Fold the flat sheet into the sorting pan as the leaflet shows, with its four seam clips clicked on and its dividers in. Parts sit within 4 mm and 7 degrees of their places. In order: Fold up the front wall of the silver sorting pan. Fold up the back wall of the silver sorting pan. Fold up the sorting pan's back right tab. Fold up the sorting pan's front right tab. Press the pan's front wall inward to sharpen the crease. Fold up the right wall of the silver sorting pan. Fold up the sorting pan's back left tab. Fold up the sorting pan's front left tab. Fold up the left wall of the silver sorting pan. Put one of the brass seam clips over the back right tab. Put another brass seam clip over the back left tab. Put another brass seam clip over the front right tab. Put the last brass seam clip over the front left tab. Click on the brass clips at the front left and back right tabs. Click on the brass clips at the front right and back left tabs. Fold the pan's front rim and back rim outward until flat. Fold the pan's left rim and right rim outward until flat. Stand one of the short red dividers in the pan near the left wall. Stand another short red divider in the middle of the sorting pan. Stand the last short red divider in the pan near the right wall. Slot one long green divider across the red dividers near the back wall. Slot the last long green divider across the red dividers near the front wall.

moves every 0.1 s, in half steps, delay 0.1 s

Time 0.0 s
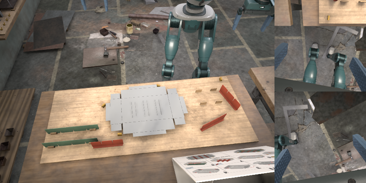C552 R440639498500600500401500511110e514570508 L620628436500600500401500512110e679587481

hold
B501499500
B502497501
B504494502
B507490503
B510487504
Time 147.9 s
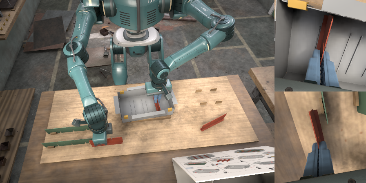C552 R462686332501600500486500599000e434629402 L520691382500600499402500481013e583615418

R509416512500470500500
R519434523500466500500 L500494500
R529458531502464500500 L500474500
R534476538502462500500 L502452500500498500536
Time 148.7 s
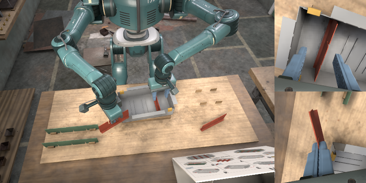C552 R475669346501600500437501578000e426622403 L526680380500600499406500467056e587610421

R542502546500464500500 L543496480500464500500e521492513
R542502546500464500500 L543498480500464500500e518492511
R542500546502464500500 L543498482500464500500
R542500546502464500500 L543498482500464500500
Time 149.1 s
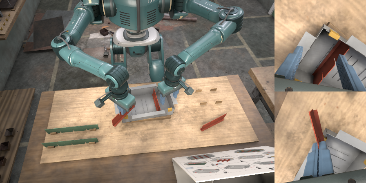C552 R483669355501600500420501560000e425623403 L534679376500600499416500445060e591609423

R542500548500464500500 L539498482500466500500
R542500548500462500500 L537498482500466500500
R542500546502462500500 L537498484500464500500
R542502544502464500500 L539498484500464498500
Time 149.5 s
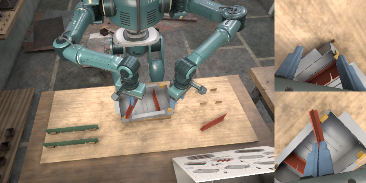C552 R492669366501600500406501535000e427624402 L543679372500600499434499425060e594609425

R542502544500464500500 L537500484500464498500
R538502544500464500500 L535500486498464500500
R536504542500464500500 L535500486498466500500
R532510538500464500500 L537500484500466500500
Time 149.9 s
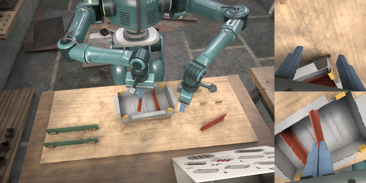C552 R502670376500600500400500504000e432624402 L552678368501600498460499408060e598609427

R523520525502466500500 L535500484500464500500
R513526513502470500500 L535500484500464500500
R504518504500482500500 L537500484500464500500
L541502484500464500500e504494504
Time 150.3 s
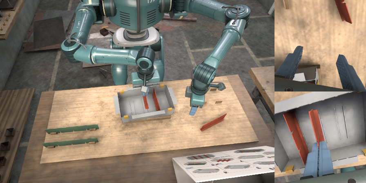C552 R506674380500600500402500482000e434626402 L560678365500600499487499401060e599610428

R500500500 L541502484500466500500e504496504
L543498480500466500500
L547500478500464500500
L551500476500464500500
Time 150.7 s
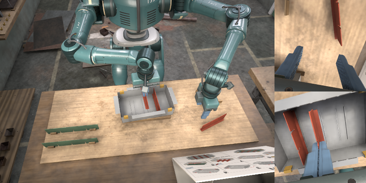C552 R506674380500600500402501482000e434626402 L570678360500600499514499401060e600610428

L559500475500464500500
L565502473498466498500
L561502473498470498500
L549500476500476500500
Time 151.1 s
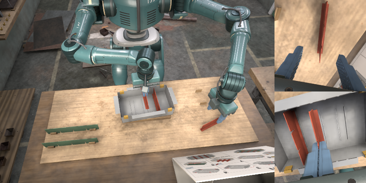C552 R506674380501600500402501482000e434626402 L583679354501600499539499408060e599612427

L529500487500486500500
hold
hold
hold
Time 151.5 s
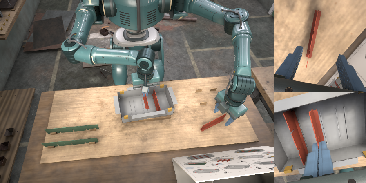C552 R506674380501600500402501482000e434626402 L587679353501600499545499411060e599613427

hold
hold
R500510494508500502500 L496518510500500500472
R501516488516498503500 L491538520500500500466
R503516486 L493548522
